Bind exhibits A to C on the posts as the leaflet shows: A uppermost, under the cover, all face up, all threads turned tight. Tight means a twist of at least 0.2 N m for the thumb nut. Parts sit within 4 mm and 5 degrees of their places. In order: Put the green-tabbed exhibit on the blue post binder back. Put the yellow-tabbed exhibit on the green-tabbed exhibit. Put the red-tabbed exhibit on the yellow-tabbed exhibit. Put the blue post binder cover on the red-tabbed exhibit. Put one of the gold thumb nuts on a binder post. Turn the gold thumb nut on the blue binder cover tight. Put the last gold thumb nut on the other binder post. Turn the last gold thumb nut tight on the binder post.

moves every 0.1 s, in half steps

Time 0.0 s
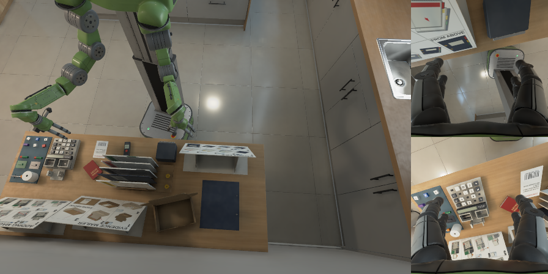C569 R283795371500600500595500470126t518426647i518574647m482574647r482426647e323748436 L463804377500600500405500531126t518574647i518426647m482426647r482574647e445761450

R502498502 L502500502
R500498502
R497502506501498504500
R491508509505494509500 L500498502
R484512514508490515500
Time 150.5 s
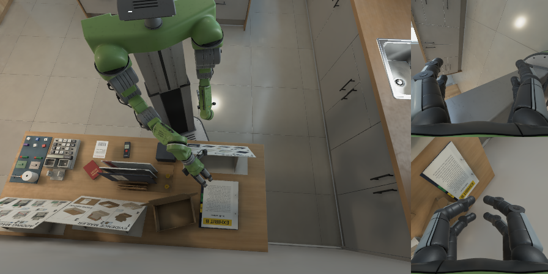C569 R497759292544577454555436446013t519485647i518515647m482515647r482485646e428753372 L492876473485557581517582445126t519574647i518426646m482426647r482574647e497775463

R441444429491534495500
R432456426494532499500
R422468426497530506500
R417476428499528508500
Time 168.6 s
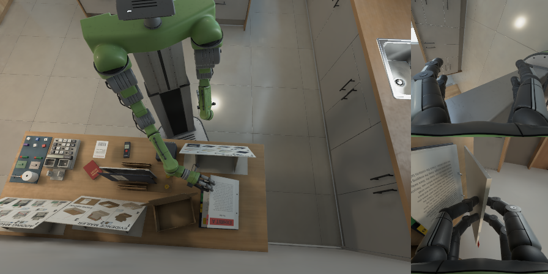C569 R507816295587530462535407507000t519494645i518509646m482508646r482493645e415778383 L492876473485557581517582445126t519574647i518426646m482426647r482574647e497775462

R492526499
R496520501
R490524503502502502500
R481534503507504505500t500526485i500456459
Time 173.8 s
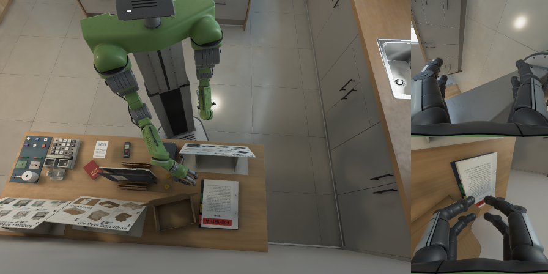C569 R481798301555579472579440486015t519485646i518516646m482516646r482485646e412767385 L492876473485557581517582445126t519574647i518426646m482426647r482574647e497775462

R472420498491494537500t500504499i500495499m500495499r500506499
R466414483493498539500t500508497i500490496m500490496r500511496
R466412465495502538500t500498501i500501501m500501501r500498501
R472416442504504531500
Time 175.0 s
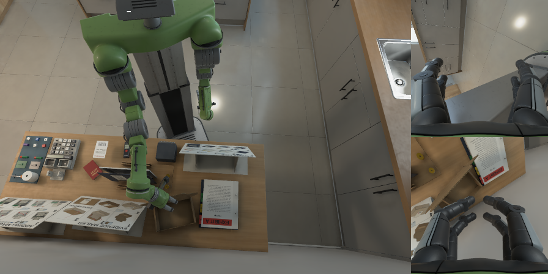C569 R457761268533593486580465452014t519485647i518515646m482514646r482486647e420733347 L492876473485557581517582445126t519574647i518426646m482426647r482574647e497775462

R440482465510534485500
R436486469510536487500
R435488473508538487500
R435492477507538491500
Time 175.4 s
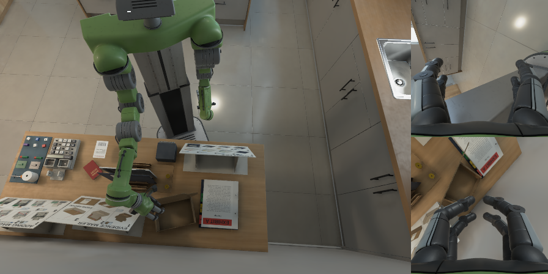C569 R444758261538591483561462430014t519485647i518515646m482514646r482486647e414729343 L492876473485557581517582445126t519574647i518426646m482426647r482574647e497775462

R432494480507538493500
R432496482505538495500
R431502486505538495500
R433506489506538499500
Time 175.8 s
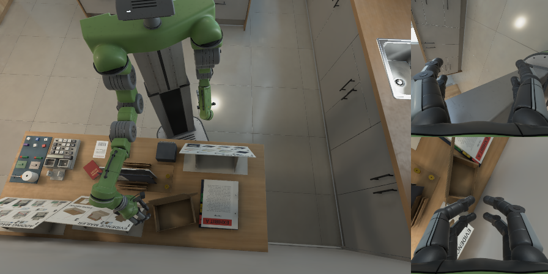C569 R429758257536590477538463415014t519485647i518515646m482514646r482486647e408729343 L492876473485557581517582445126t519574647i518426646m482426647r482574647e497775462

R432512493506540501500
R436516497506540503500
R437522501507538507500
R441526504509536511500
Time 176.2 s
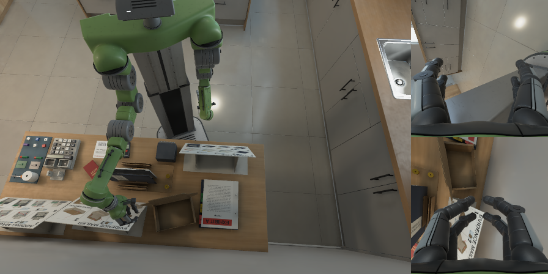C569 R417762256528592473516468407014t519485647i518515646m482514646r482486647e404730345 L492876473485557581517582445126t519574647i518426646m482426647r482574647e497775462

R446532509512534516500e498512502
R456536514513532520500e506512501
R465540517515528524500e512510500
R477542519516522528500e519506497
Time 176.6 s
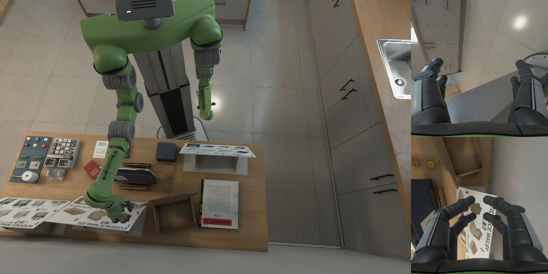C569 R406771259507598479496480402014t519485647i518515646m482514646r482486647e405732346 L492876473485557581517582445126t519574647i518426646m482426647r482574647e497775463

R487542522518516533500e523504493
R497538524517510535500e528504490
R503532523517506535500e530502488
R507526523517502535500e532502486
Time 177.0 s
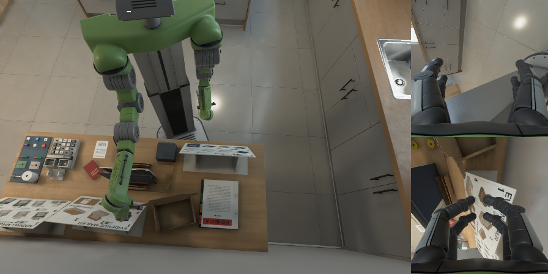C569 R404779263482598493492491401014t519485647i518515646m482514646r482486647e410733344 L492876473485557581517582445126t519574647i518426646m482426647r482574647e497775462

R511520522517500535500
R510514517514500530500
R508506513509498521500
R503502508505498511500
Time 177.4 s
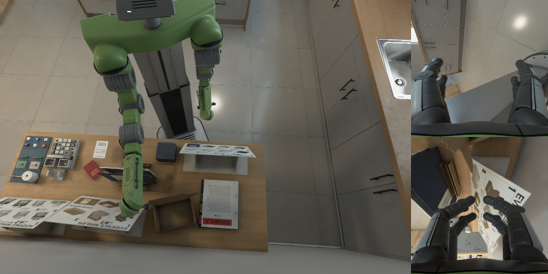C569 R406782267464593501494499400014t519485647i518515646m482514646r482486647e416733341 L492876473485557581517582445126t519574647i518426646m482426647r482574647e497775462

R501498506501500504500
hold
hold
B499500500
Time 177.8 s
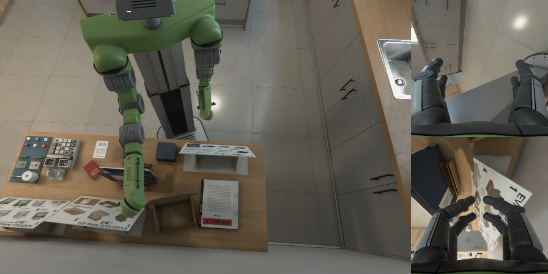C569 R406782267463593502494499400014t519485647i518515646m482514646r482486647e417733341 L492876473485557581517582445126t519574647i518426646m482426647r482574647e497775462

B493504500
B481511500
B467519499
B456524499
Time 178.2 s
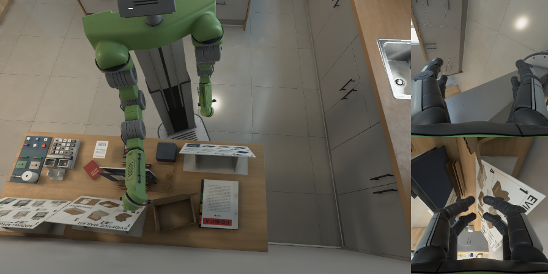C569 R407783276463593502494500400014t519485647i518515646m482514646r482486647e418733350 L493876482485557581517582446126t519574647i518426646m482426647r482574647e498775471

B450528499
B448529499
B451527499
R499506490 B458523499
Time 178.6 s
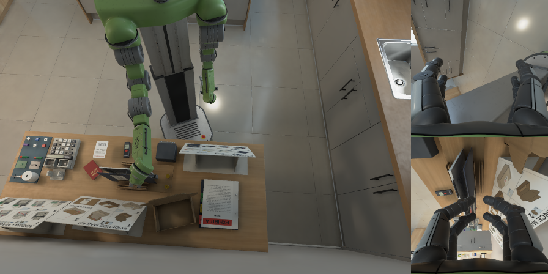C569 R411781303463593501493499400014t519485647i518515646m482514646r482486647e421733374 L498877508485558580517582445126t519574647i518426646m482426647r482574647e502775494

B470517500
B483509500
hold
hold
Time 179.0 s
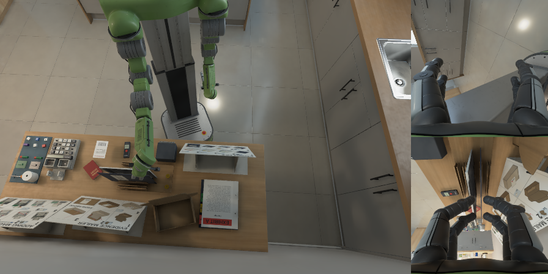C569 R412781309463593501493499400014t519485647i518515646m482514646r482486647e423732383 L499877515485557581517582445126t519574647i518426646m482426647r482574647e504775504

hold
hold
hold
hold
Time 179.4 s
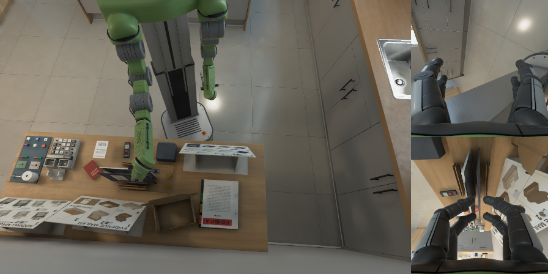C569 R412782308463593502493500400014t519485647i518515646m482514646r482486647e423732383 L499876514485557581517582445126t519574647i518426646m482426647r482574647e504775503

hold
L500500500
hold
hold
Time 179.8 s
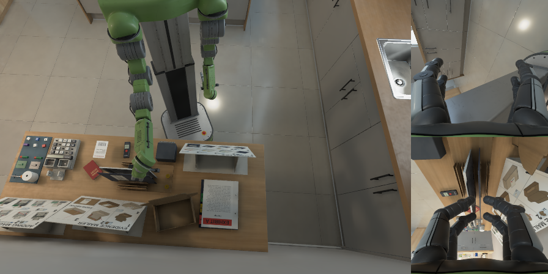C569 R412782308463593502493499400014t519485647i518515646m482514646r482486647e423732383 L499876514485557581517582445126t519574647i518426646m482426647r482574647e504775504

R494514499
R490530503498500498500
R484550502499500496500
R480560499499500496500
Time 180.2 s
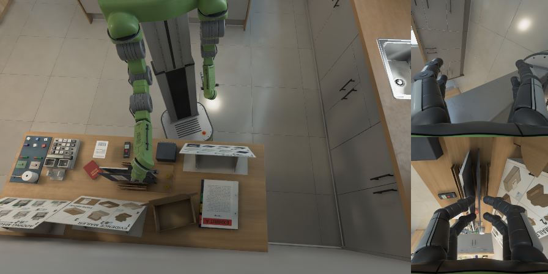C569 R410788308464593502493499400014t519485647i518515646m482514646r482486647e422736383 L499876514485557581517582445126t519574647i518426646m482426647r482574647e504775504

R480558499
R482548500
R486540502
R488534502
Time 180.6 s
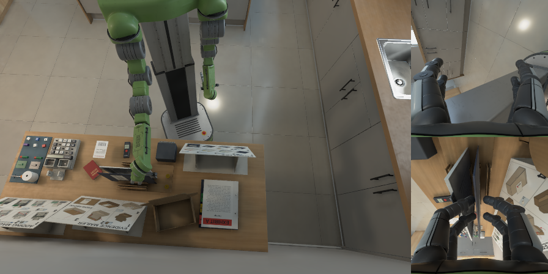C569 R406800307465594502493499400013t519486646i518515646m482514646r482486647e420741383 L499876514485557581517582445126t519574647i518426646m482426647r482574647e504775504

R489526505
R491522507t500499500
R495518507500498500500t500503501i500496500m500496500r500505500
Rt500503501
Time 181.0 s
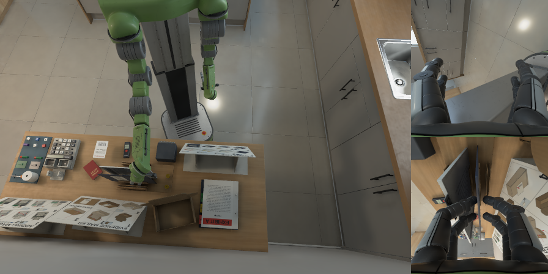C569 R405801307466594502493500400006t518491646i518513646m482513646r482487647e419741382 L499876514485557581517582445126t519574647i518426646m482426647r482574647e504775503

R495514507t500503501i500496500m500495500r500505500
Rt500496501i500496500m500495500r500505500
R497510508i500496500m500495500r500505500
Ri500495500m500501500r500505500
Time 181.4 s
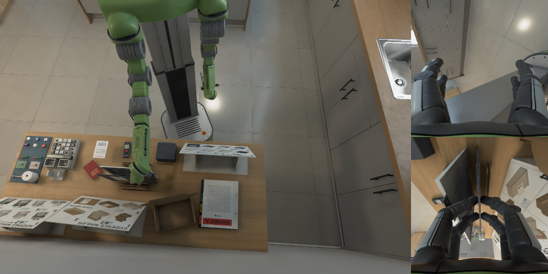C569 R405802307466594502493500400001t518492646i518509647m482509647r482492647e419741382 L499876514485557581517582445126t519574647i518426646m482426647r482574647e504775503

Ri500495500r500501499
Rt500506498i500491496m500489496r500510495
Rt500518490i500474484m500471484r500528483
Rt500528482i500461470m500459471r500541469
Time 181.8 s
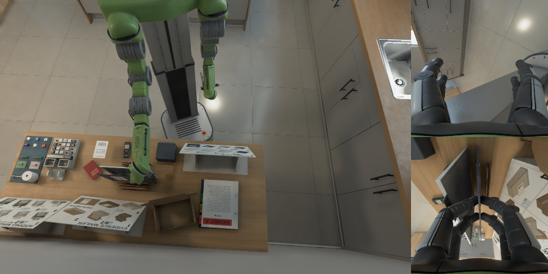C569 R405802307467594502493500400000t518494646i518507646m482507646r482494646e419741382 L499876514485557581517582445126t519574647i518426646m482426647r482574647e504775504

Rt500530479i500458465m500457466r500543464
Rt500529480i500458466r500542465
Rr500542466
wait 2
R496498512496498503500
R496484514
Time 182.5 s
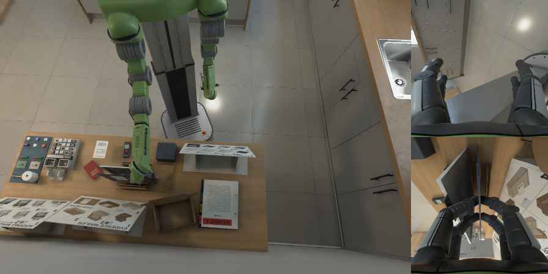C569 R405801308466594502493499400000t519495645i518507646m482507646r482495646e419742383 L499876514485557581517582445126t519574647i518426646m482426647r482574647e504775504

R496462512496498503500
R503440508
R520426505499498496500t500525484i500462471m500461471r500539471
R540426501499500490500t500522486i500465475m500464475r500535475
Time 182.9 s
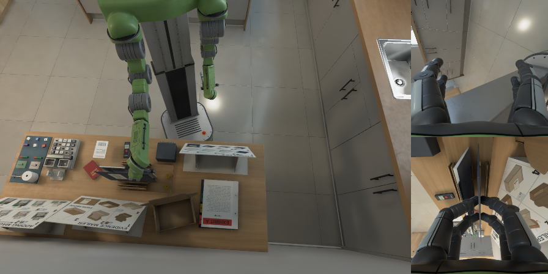C569 R406791309467594500494498400000t519495645i518507646m482507646r482495646e419739386 L499876514485557581517582445126t519574647i518426646m482426647r482574647e504775504

R565436499499500480500t500525484i500461471m500461471r500539471
R587446496500500472500t500528481i500458466m500458466r500542466
R598454495500500470500
R601456497498500467500
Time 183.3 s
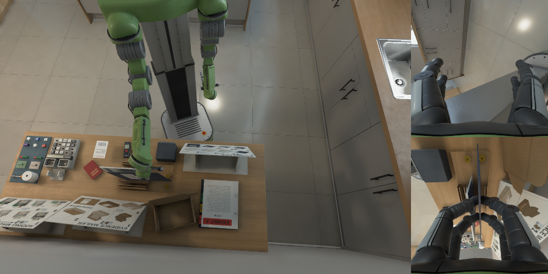C569 R426779307486599498494497400000t519495645i518507646m482507646r482495646e422730384 L499876514485557581517582445126t519574647i518426646m482426647r482574647e504775504

R601458499499498466500e515478492
R599456499499498466500e514488488
R601458497498500467500e516484488
R602456495498500467500e516478488
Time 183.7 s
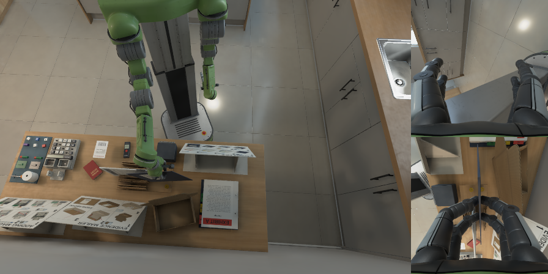C569 R447771306510599497494497400000t519495645i518507646m482507646r482495646e425726383 L499876514485557581517582445126t519574647i518426646m482426647r482574647e504775504

R602458495499500466500e516486488
R601460497499498466500e516500488 Le500502500
R599456499499498466500e515498490
R597450501496496467500
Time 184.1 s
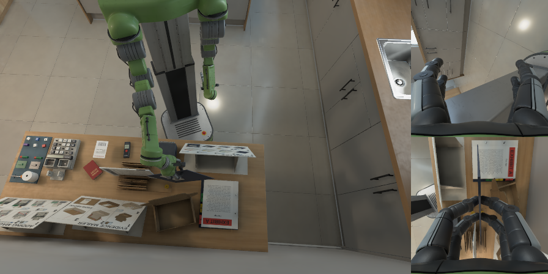C569 R469762305533594496495497400000t519495645i518507646m482507646r482495646e429724380 L499876514485557581517582445126t519574647i518426646m482426647r482574647e504775504

R586440507490488470500
R575428514483478474500
R562422518479474477500
R552422519478474481500
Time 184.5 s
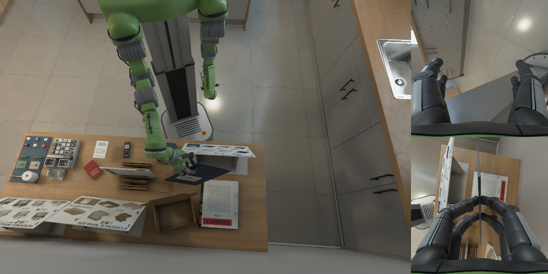C569 R484748308549587491508485401000t519495645i518507646m482507646r482495646e431722381 L499876514485557581517582445126t519574647i518426646m482426647r482574647e504775504

R545428522476474485500
R541430522476474485500
R539436523476474485500
R539440525474474486500
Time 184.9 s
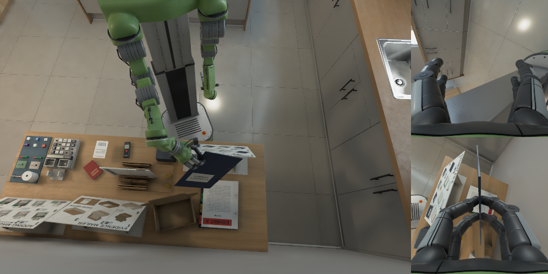C569 R494734312560579487524466409000t519495645i518507646m482507646r482495646e433721384 L499876514485557581517582445126t519574647i518426646m482426647r482574647e504775504

R537448527472476486500
R533456527472476486500e505524511 Le500500498
R531466526469478488500
R531474528469478488500
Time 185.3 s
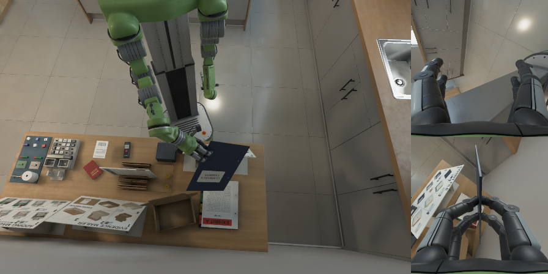C569 R501726317569570481535446424000t519495645i518507646m482507646r482495646e434725386 L499876514485557581517582445126t519574647i518426646m482426647r482574647e504775504

R529484528469480488500
R525494528469480488500
R522504529467482490500
R520512529467484490500
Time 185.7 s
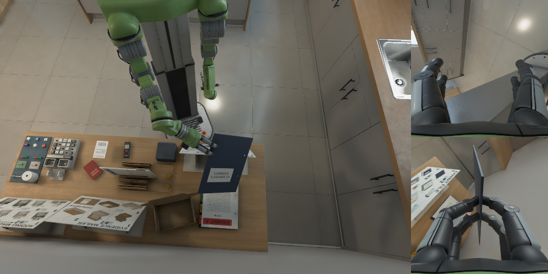C569 R506725321576561477539430441000t519495645i518507646m482507646r482495646e434733391 L499876514485557581517582445126t519574647i518426646m482426647r482574647e504775504

R518522529465484489500
R516532530465484491500
R512544530465486491500
R510550530463488491500i500458465r500541468
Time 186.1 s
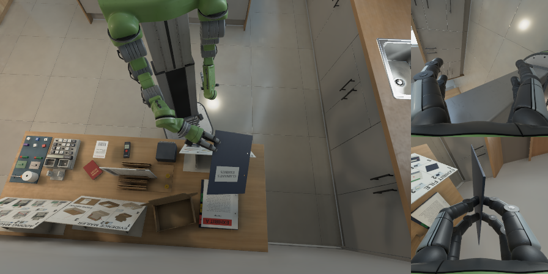C569 R511732328582549471539414468000t519495645i518507646m482507646r482495646e432746400 L499876514485557581517582445126t519574647i518426646m482426647r482574647e504775504

R510556530463488493500
R508560531463490493500
R504566529463492493500
R502566529463492493500
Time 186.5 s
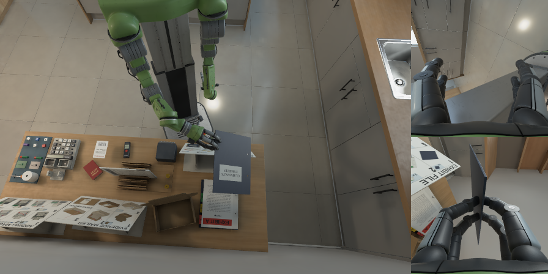C569 R513743333586538466538408492000t519495645i518507646m482507646r482495646e427760412 L499876514485557581517582445126t519574647i518426646m482426647r482574647e504775504

R501554522468494496500
R500540516476496497500
R499520510
R499508504
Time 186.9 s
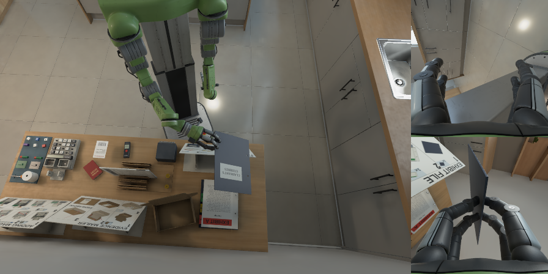C569 R513752336588530463536407509000t519495644i518507646m482507646r482495646e423766420 L499876514485557581517582445126t519574647i518426646m482426647r482574647e504775504

R500498500498500498500t500526483
hold
hold
hold
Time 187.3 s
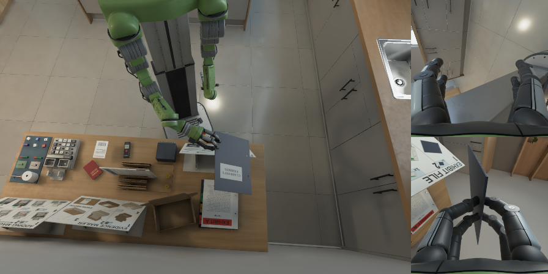C569 R513752336588530462536407509000t519495645i518507646m482507646r482495646e423767420 L499876514485557581517582445126t519574647i518426646m482426647r482574647e504775504

B507496500
Ri500457464m500457465 B519489500
B533481501
B544476501
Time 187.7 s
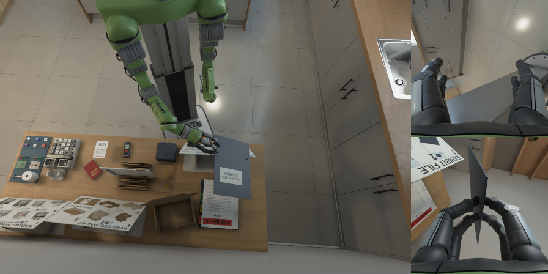C569 R512751331588530462536407510000t519495645i518507646m482507646r482495646e422767412 L498877508485558580517581444126t519574647i518426646m482426647r482574647e502775496

R495508479 B550472501
B551471500
B547473500
B540478501
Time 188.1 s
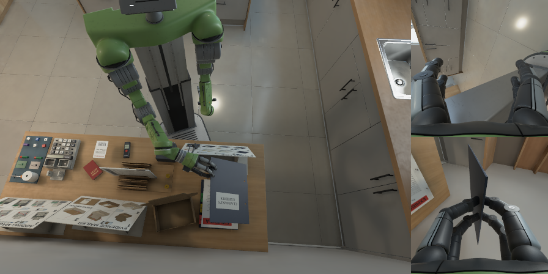C569 R507753300588530463535407508000t519495645i518507646m482507646r482495646e418767389 L493876479485557581517582446126t519574647i518426646m482426647r482574647e498775472

B528484501
B514492500
hold
hold
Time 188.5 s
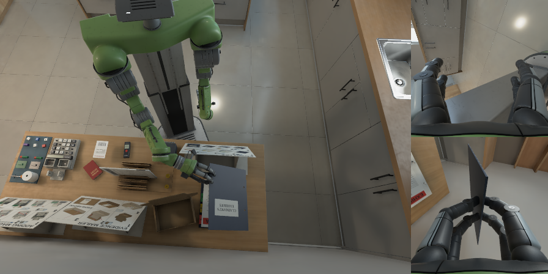C569 R506753295588530463535407509000t519495645i518507646m482507646r482495646e416767380 L491876474485557581517582445126t519574647i518426646m482426647r482574647e497775464

hold
hold
hold
hold
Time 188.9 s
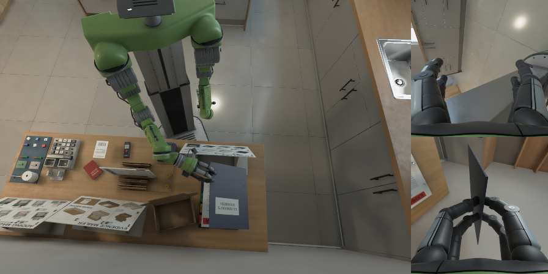C569 R507752297588530463536407509000t519495645i518507646m482507646r482495646e417767380 L492876475485557581517582445126t519574647i518426646m482426647r482574647e497775464

hold
hold
hold
hold
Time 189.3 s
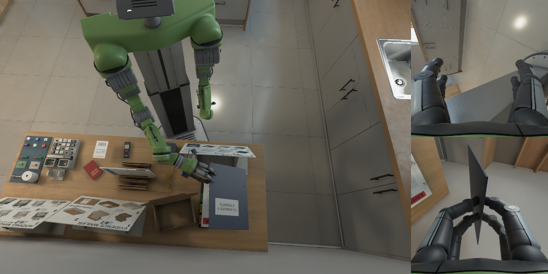C569 R506752296588530463536407509000t519495645i518507646m482507646r482495646e417767380 L492876474485557581517582445126t519574647i518426646m482426647r482574647e496775464

R500520502
R500546498500500500500
R501578496502502502500
R503594496502502502500
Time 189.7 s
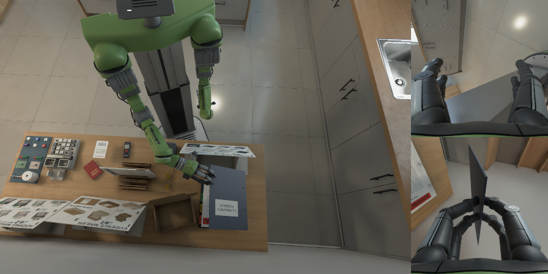C569 R507764296587532462537407508000t519495645i518507646m482507646r482495646e416769382 L492876474485557581517582445126t519574647i518426646m482426647r482574647e497775464

R504606499502502502500i500457463r500541469
R504604499502502502500
R502606498501502504500
R502604498
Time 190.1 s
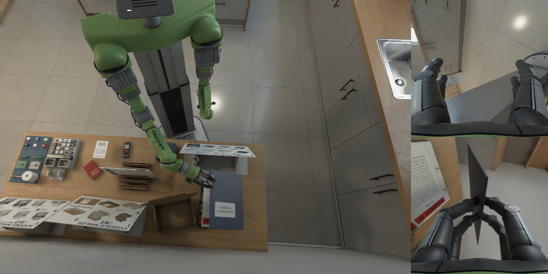C569 R508787295586535462539408506000t519495645i518507646m482507646r482495646e414773384 L492876474485557581517582445126t519574647i518426646m482426647r482574647e497775464

R500600498500502502500
R500592498
R500582500
R498572502500500500500
